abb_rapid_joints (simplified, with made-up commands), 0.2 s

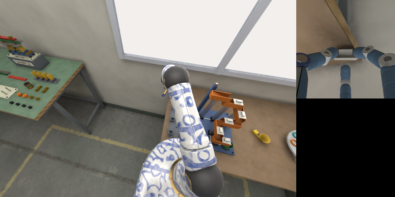R joints -28 61 -13 84 -36 18 20, 676 127 39, 46 -21 -86, 74 63 25, 30, tips 0 -23 147, 20 11 147, -20 11 147. Torso joints 582. Base. Camera 10 168 815, 55 13 -82, 24 -97 0
MoveAbsJ [-28.4,61.4,-13.1,83.5,-36.3,18.1,20.2], v10, fine, tool0;
g_MoveTo 29.9;
Set_thumb [0.0,-22.9,146.6];
Set_index [20.0,11.3,146.7];
Set_middle [-19.9,11.3,146.5];
Set_torso [582.0];
Set_base [0.0,0.0,0.0];

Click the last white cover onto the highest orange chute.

MoveAbsJ [-27.4,62.8,-12.7,81.6,-36.3,18.2,19.6], v50, fine, tool0;
Set_thumb [0.0,-22.4,146.4];
Set_index [19.6,11.1,146.8];
Set_middle [-20.0,11.2,146.5];
Set_base [0.0,0.1,0.0];
